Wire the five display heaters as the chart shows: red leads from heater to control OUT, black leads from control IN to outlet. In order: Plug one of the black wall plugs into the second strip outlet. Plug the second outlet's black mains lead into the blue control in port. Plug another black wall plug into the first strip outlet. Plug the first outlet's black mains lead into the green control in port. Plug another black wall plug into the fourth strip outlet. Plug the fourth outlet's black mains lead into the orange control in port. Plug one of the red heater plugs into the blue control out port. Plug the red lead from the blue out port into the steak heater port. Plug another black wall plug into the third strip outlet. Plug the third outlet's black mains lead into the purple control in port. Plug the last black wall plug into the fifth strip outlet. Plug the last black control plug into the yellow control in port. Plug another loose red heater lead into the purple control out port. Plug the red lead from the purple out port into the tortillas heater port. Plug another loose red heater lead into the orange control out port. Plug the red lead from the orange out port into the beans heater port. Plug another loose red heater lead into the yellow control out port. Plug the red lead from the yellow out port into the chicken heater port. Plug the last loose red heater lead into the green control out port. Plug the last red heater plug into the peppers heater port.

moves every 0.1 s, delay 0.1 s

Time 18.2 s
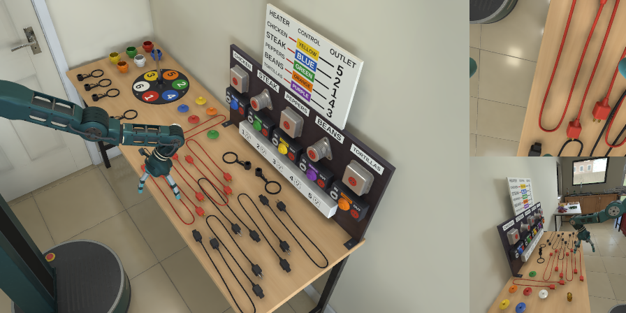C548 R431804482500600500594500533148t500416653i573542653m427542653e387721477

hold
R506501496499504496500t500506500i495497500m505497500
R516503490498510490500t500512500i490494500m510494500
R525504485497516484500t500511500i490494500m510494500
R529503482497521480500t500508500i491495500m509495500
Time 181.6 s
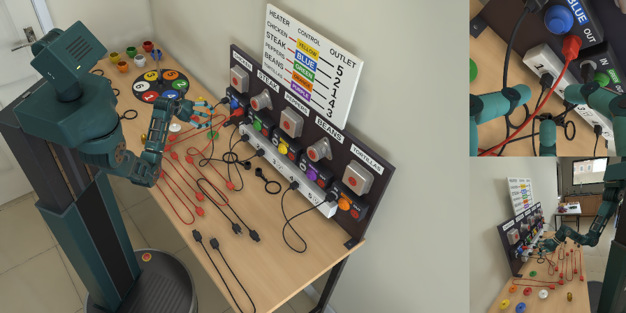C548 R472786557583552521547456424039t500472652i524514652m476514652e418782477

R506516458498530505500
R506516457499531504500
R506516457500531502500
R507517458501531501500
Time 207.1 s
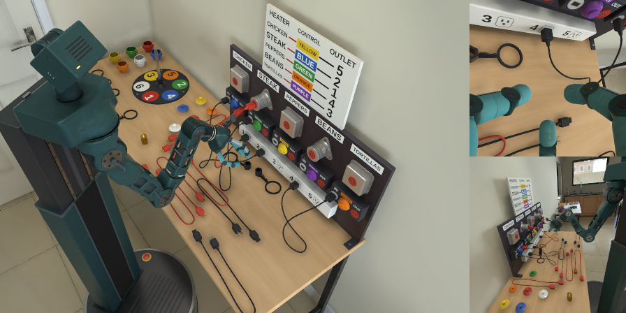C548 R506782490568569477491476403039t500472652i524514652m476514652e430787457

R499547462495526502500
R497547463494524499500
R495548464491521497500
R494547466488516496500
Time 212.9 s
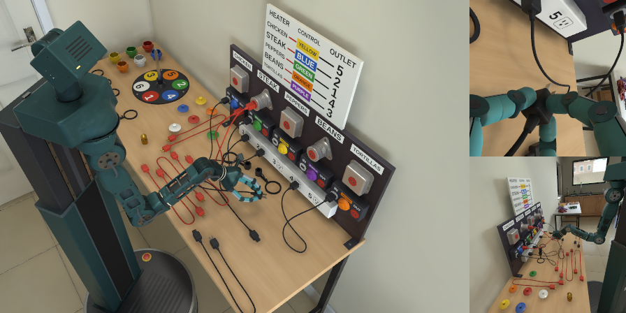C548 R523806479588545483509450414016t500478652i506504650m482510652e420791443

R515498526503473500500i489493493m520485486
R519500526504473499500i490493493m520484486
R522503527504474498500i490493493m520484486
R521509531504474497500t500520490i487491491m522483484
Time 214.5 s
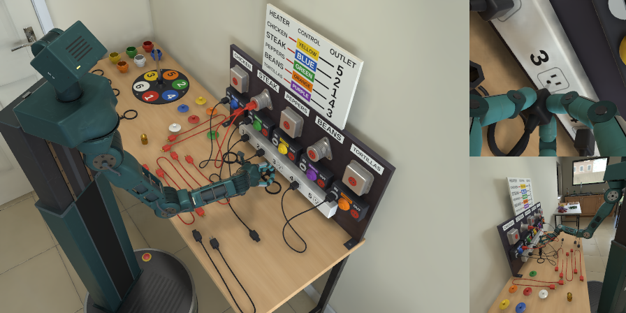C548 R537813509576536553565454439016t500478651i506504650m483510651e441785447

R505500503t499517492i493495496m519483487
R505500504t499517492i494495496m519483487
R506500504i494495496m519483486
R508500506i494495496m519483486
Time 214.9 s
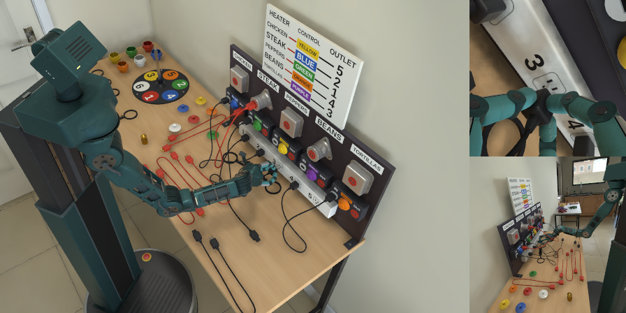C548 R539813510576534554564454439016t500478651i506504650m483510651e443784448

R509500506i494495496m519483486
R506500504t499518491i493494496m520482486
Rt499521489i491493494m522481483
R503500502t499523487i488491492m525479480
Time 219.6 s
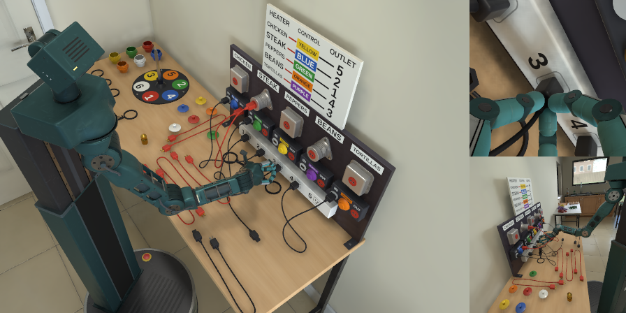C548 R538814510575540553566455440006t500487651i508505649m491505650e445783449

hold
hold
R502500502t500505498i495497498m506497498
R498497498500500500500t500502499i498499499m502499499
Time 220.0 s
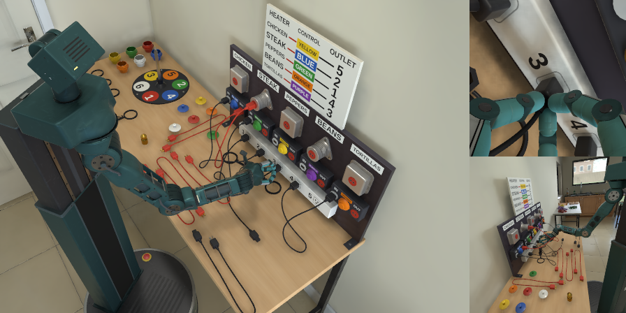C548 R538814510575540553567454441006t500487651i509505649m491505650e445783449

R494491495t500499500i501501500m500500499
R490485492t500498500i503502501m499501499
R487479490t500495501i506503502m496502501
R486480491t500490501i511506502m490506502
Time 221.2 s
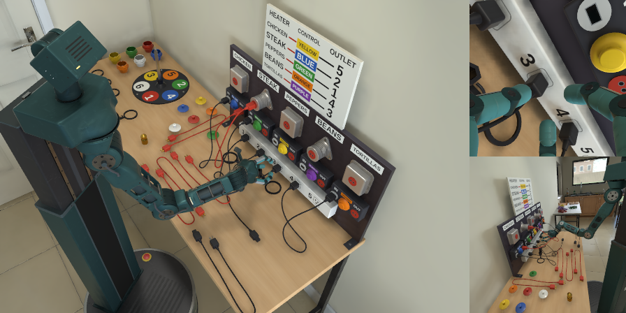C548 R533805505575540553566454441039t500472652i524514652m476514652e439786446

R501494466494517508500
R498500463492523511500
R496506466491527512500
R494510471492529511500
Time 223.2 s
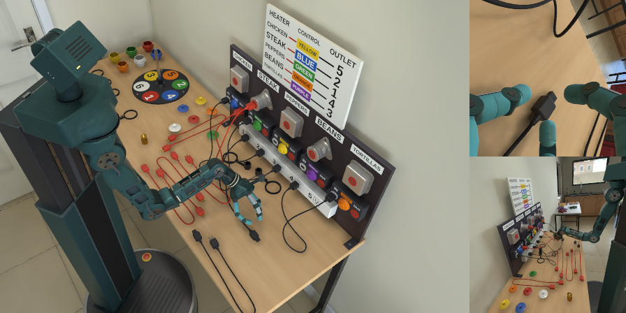C548 R520819455548557433446459426039t500472652i524514652m475514652e427790448

R499501494500501500500
R497505485
R495508478500502500500
R494509475
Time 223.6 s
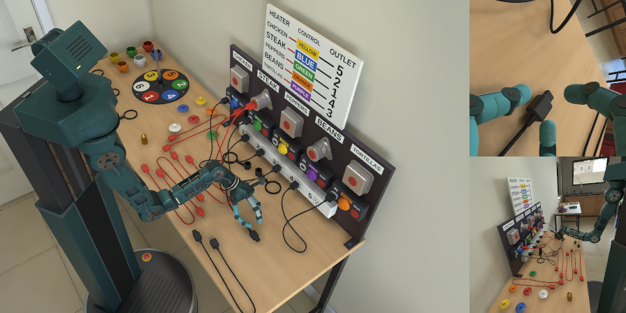C548 R519820450547557432445459427039t500472652i524514652m475514652e424790446

R496512481500501500500
R498519491500501500500
R499520498
R500515500
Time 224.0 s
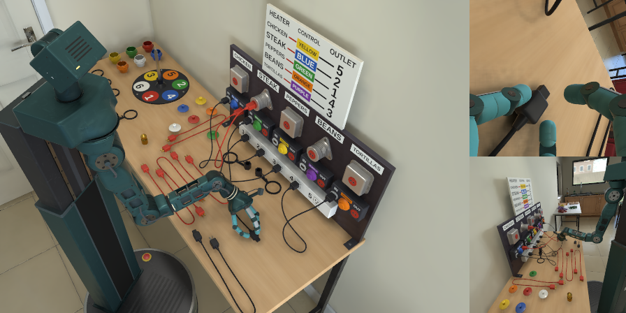C548 R518827445546557432444459428039t500472652i524514652m475514652e422791444

R500508501
hold
Rt500498501
hold
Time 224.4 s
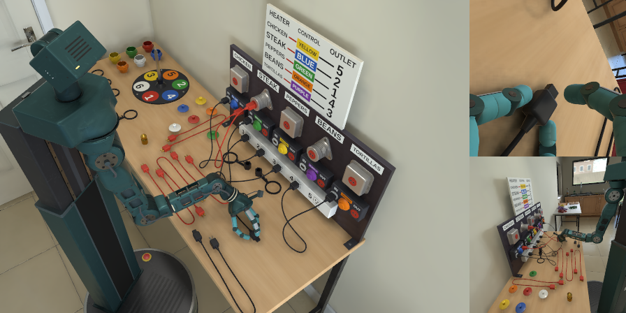C548 R518828445546557432444459428038t500473652i524514652m476514652e422791444

Rt500504501i497498501m503498501
Rt500504500
Rt500505500i496498500m504498500
Rt500505500i495497500m504497500
Rt500499500i495497500m500500499
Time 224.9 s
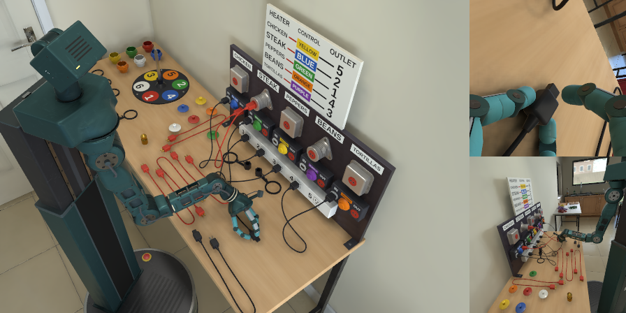C548 R518829445546557432444459428030t500478653i521512653m479512652e422791444

Rt500499500i495497500m499500500
Ri495497500
Ri495497500
Ri495497500
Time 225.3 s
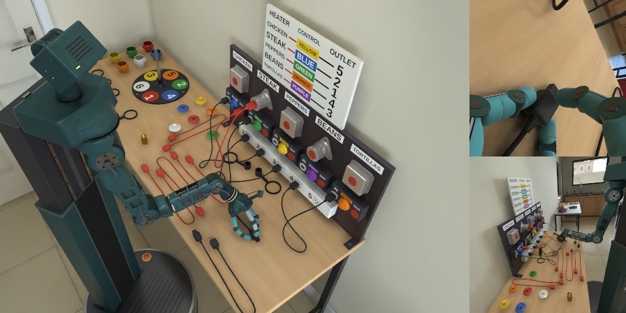C548 R518829445546557432444459428026t500478653i515509653m479512652e422791444

Ri495497499
Ri495497499
Ri495497500
hold
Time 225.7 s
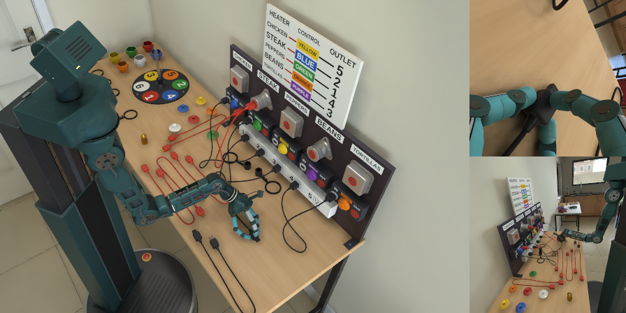C548 R518829445546557432444459428022t500478653i510506652m479512652e422791444

Rt500505498i495497497m505497498
Rt500513494i486492489m516491492
Rt500521490i477487482m525486486
R499499499t500521489i475486480m526485484
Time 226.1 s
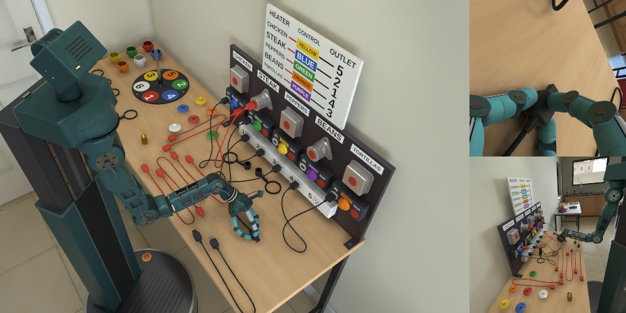C548 R518829445546557432444459428018t500479652i507504651m481511652e422791444

R499495500i478487483
R500490500
R501485500i483490487
R500486500t500515493i495497497m518488490
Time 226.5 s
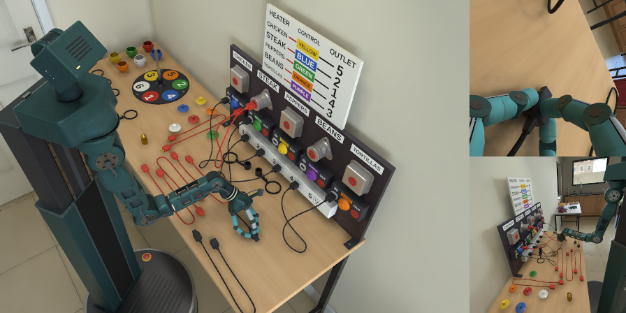C548 R518825445546557432444459428011t500480652i500500647m481511651e422791444

R500492500i496498498m518488490
Rm518488490
Ri496498498m518487490
Rm517487490
R497495508500496501500t499517492i495497497m519486488
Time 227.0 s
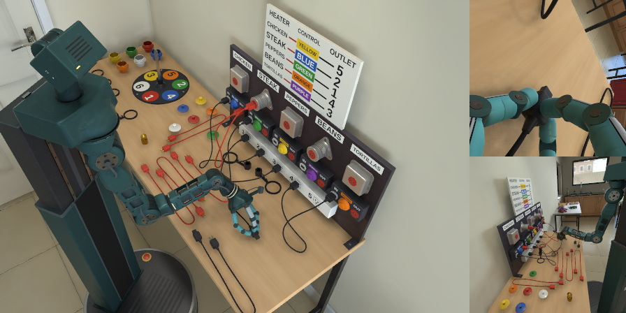C548 R518823445546557432444459428012t500480652i501500648m481511652e422791444

R492486521499488503500t499517492m519485488
R491477533497480504500t499517492m519484488
R497469538496474503500t499517492i496498498m519484488
R509467537496470501500t499519490i493496496m521482485
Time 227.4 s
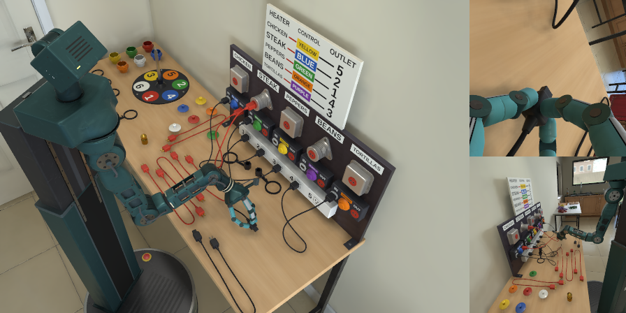C548 R516815455557557441462455419012t500480652i501500648m481511652e420791444

R521469531496469498500t499522489i491495494m524481483
R528473526496469497500t499524487i489493492m526479480
R532477523497470498500t499524486m526479480
R533480521499469498500t499524487i490494493m526478480
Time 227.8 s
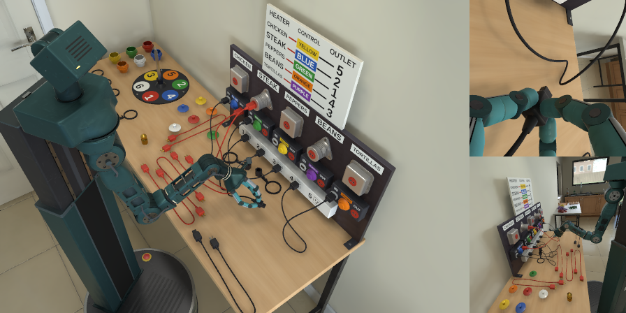C548 R525803469579553469500450413011t500480652i500500648m481511651e427790446

R532484519501468499500t499524486m526478479
R531486518502468499500t499523487i491495494m526478480
R530486517503468498500t499521488i494497496m523479482
R529484516504468496500t499519490i497498499m520480485
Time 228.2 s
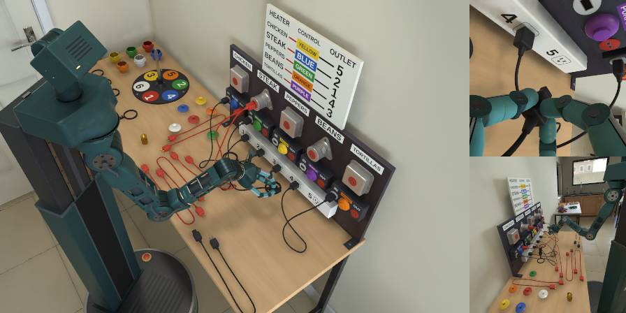C548 R537797478585552504533451420011t500480652i500500648m481511651e437787445

R531481514506469493500t499519490i499500500m520480485
R529481511507474492500t499520490m520480485
R524483507507480492500t499519491i501500501m519480486
R516488504505488495500t499519490m519480485
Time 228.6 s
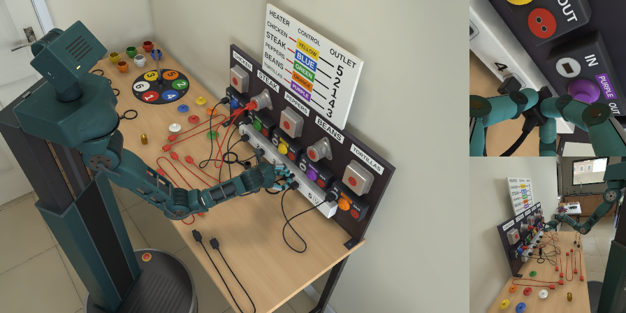C548 R551788485578541547562452438012t500480652i501501648m481511651e456777441

R507494501503495498500t499519490m519480485
Rt499519490m519480485
Rt499519490m519480486
Rt499519490m519480485
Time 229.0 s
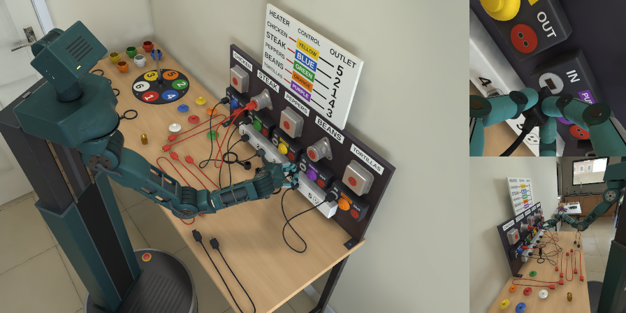C548 R554786486576536555565453441013t500480652i502501649m481511651e459775440

R502500501499500500500t499519490i499499499m519480485
R505500504t499519490m519480485
R506499505t499519490m519480486
R505500505500500501500t499519490m519480486
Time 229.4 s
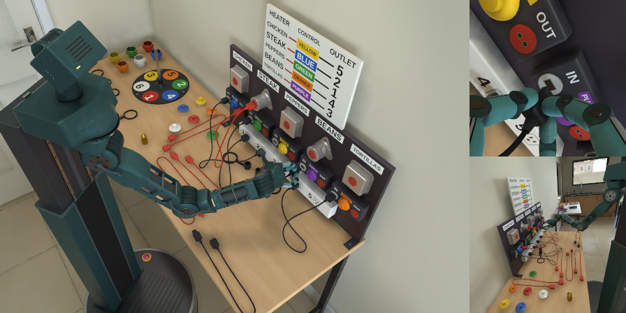C548 R555786487576537554565452441013t500480652i502501649m481511651e460774441

R505500504t499519490m519480486
R506499504t499519490i499499500m519480486
R506499504t499519490m519480486
R507501505t499519490m519480486
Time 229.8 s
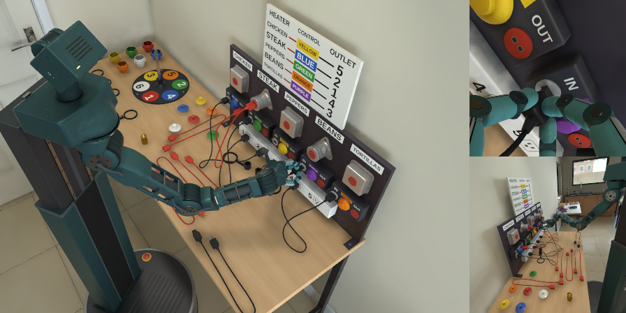C548 R558786489575538554566453441013t500480652i502501649m481511651e462772442

R507500505t499520489i498499499m520479484
Rt499521489i497498498m522478483
Rt499523487i494496496m524477481
Rt499523487i493496496m524477481
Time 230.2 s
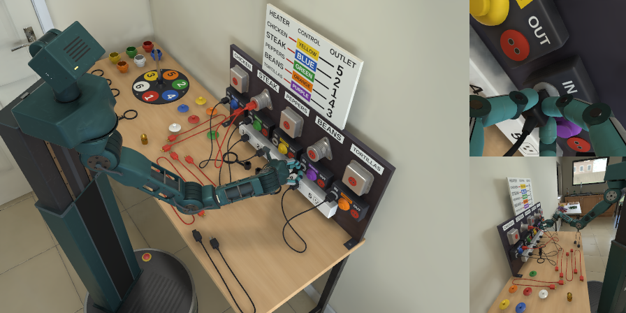C548 R558786489575538554566453442012t500480651i502501649m481511651e463771442

R504501503t499524487i494496496m524477481
Rt499523487i495497497m524477481
Rt499523487m524477481
R502500501t499514493i497498498m515488491
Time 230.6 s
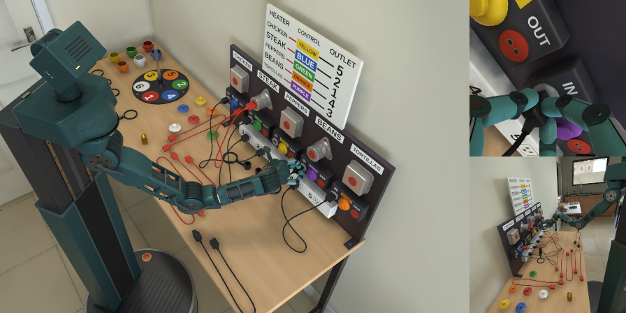C548 R559786490575538554566453441012t500480651i501501649m481511651e464771442

R500499500t500501500i499500500m502498500
R498499499t500499500i501500500m499500500
Rt500499500i502501500m499500500
Rt500499499i502501500m499500499
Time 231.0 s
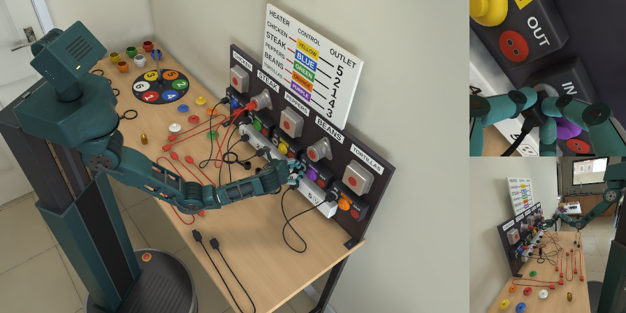C548 R559786490575538554566453441015t500478652i502501649m480512652e463771442

Rt500498499i503502500m499501499
Rt500494500i510506502m495503500
Rt500494501i516509503m495503501
Rt500497501i516509503
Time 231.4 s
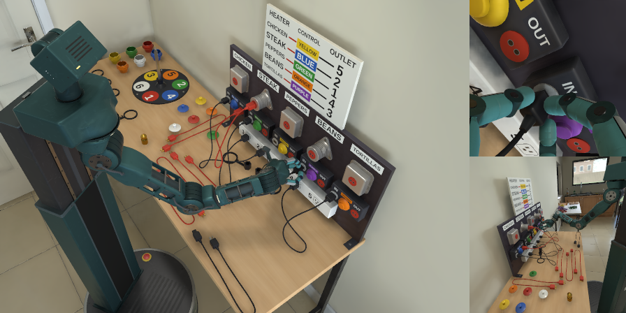C548 R558786490575537554566453441022t500475651i506503649m477513651e463772442

Rt500501501m500500501
R495503496i506503501m502499501
R485508489499501501500m503498500
R483510486499501502500t500502500i501500500m503498500
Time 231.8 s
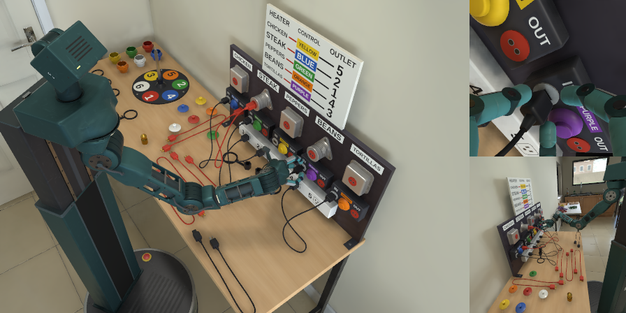C548 R558786489575537554566453441037t500473653i521512652m475515652e462772442

R490506492t500503499i497498499m502499499
R498501499t500506498i492495497m506496498
Rt500501500i499500500m501500500
Rt500502499i498499499m503498499
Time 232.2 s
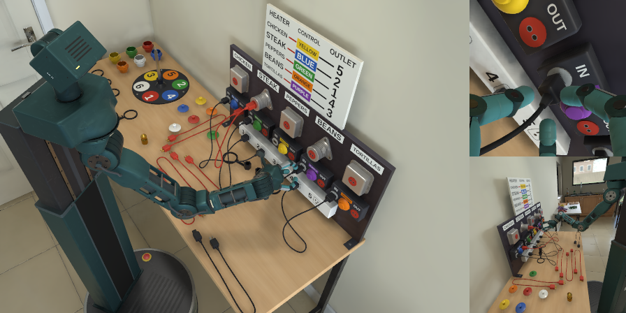C548 R553789485575539553566453441030t500476652i519511652m479512651e458775440

Rt500499501i501501501m499501501
Rt500505501i498499501m504498501
Rt500509501m508495501
Rt500505500i497498500
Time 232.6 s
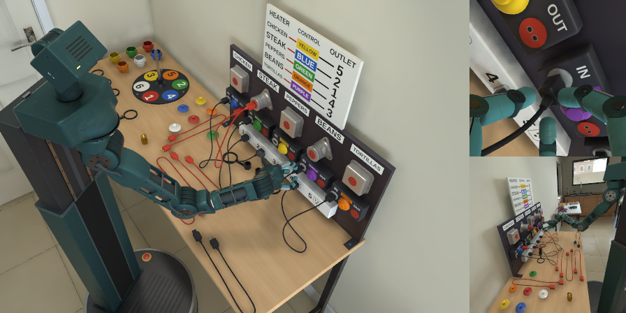C548 R553789485575539553566453441025t500480653i518510652m481511652e458775440

Rt500504500i496498500m504497500
Rt500502500i496498500m502499500
Rt500501500i499500500
Rt500504498i496498498m506497497
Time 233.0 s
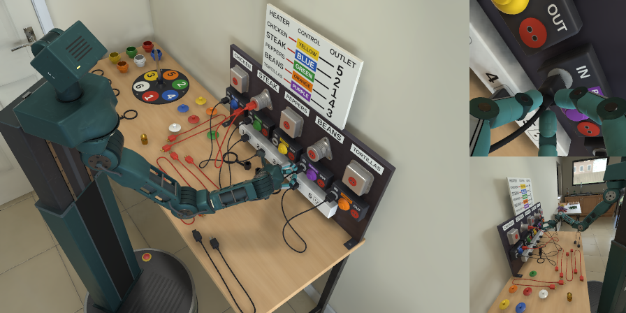C548 R553789486575539553566453441013t500485653i514508652m487507653e458775440

Rt500508497i492495496m510494495
R502499501t500509496i490494495m511494494
R507498505t500506497i494497497m508495496
R511497508t500507497i497498498m508495496
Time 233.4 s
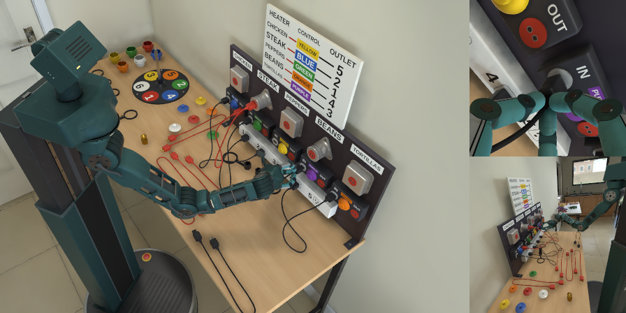C548 R554789486575540553566453441004t500488652i507504649m491505651e459775440

R512497510i497498499m509495496
R512499510m509495495
R513500511t500508496
R513500511
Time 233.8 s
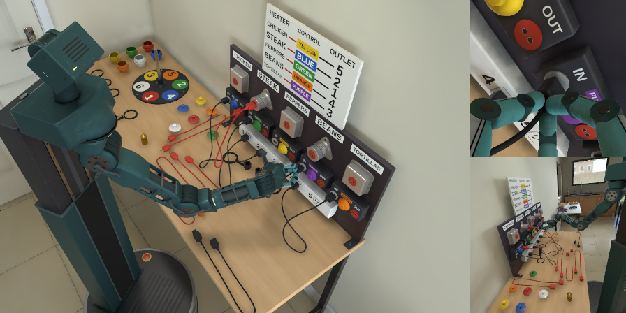C548 R555788486575540553566454441004t500487652i506503648m491505651e461773441

R512500511
hold
R510498509
R509498508
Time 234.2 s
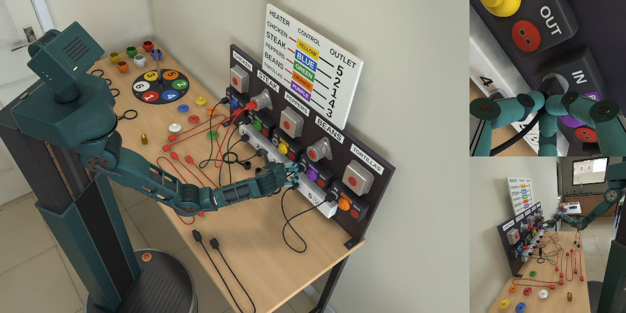C548 R556788487575540553566454441004t500487652i506503648m490506650e462773442

R507499507
R506499506
hold
R506499506
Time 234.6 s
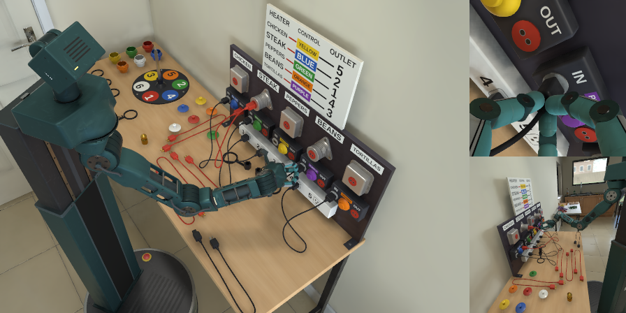C548 R556788487575540553566454441004t500487652i506503648m490506650e461773441

hold
hold
R501499502500500499500t500507497i499499499m508495497
R497497498t500499499i506504502m500500499
R493490496500500500500t500489500i515509504m490506501
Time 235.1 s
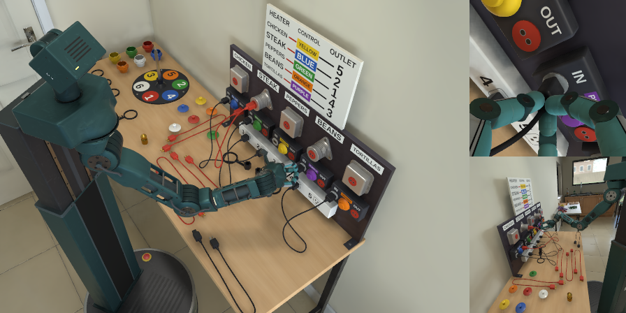C548 R556788487575540553566453441004t500487652i506503648m490506651e461774441

R489483493t500485500i518510504m486508501
R486480490m487508502
R487481490t500494501m493504501
R493488494
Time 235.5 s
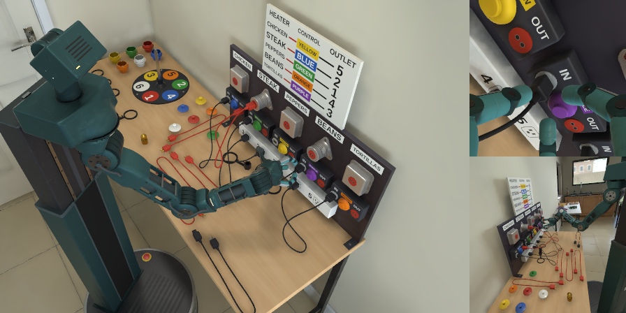C548 R551781484575540553566453441037t500472652i523513652m477513652e459775440

hold
R500500501
hold
R497499501499499499500
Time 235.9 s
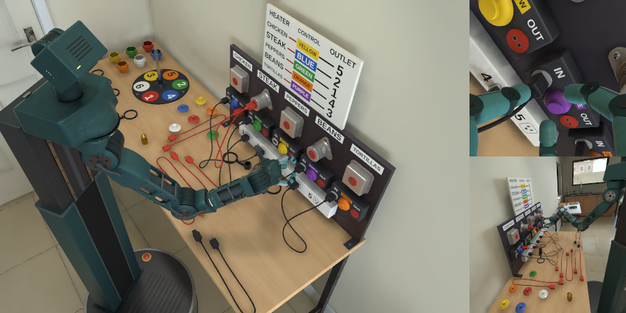C548 R550779483575540553566453441040t500471653i524514652m476514652e458775439

R485495503494495495500
R471491508489491490500
R462493519486487485500
R458497530485485483500
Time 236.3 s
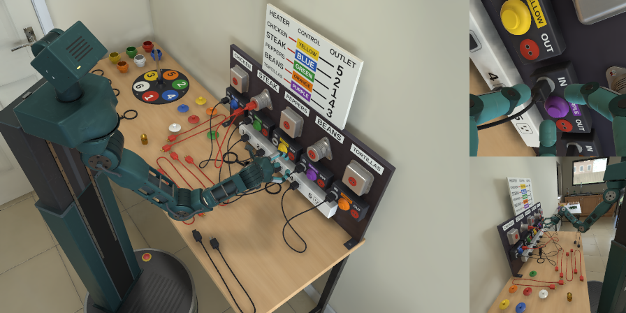C548 R542776485574538555565441453040t500471653i524514652m476514652e455778440

R457501538485484482500
R459501540486484482500
R461497537488482481500
R462491533491481480500
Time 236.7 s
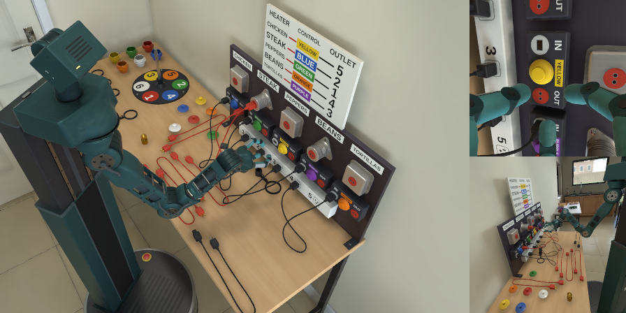C548 R523776501569531565553417483040t500471653i524514652m476514652e444784446

R463484528495481478500
R466478523498481478500
R474479517500485481500
R483483512502490485500
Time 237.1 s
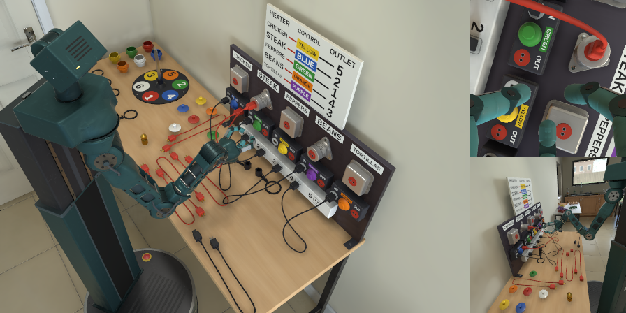C548 R508768513557516581527404500040t500471653i524514652m476514652e436787448

R491490507502494492500
hold
hold
hold
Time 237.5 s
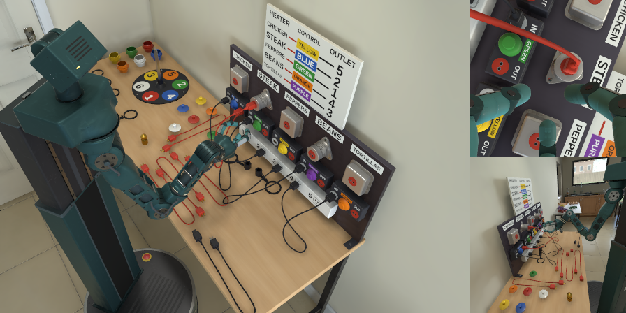C548 R504765516552509585517401500040t500471653i524514652m476514652e433788448

hold
R500496500e499497499
R500490500e499490499
R500483500e498483499
R500477500e500479500
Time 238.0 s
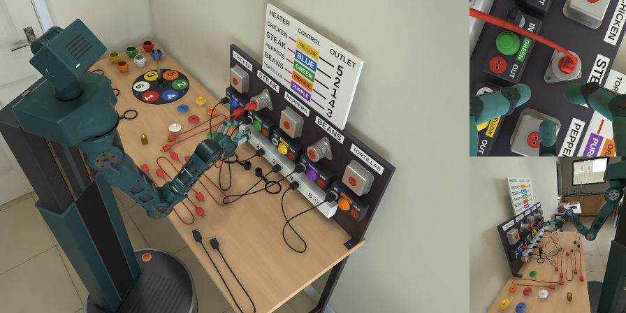C548 R504762516552509585517401500040t500471653i524514652m476514652e433784448

R500472500e503477501
R500473500e502477501
R500476500e500478500
R500479500e499479499
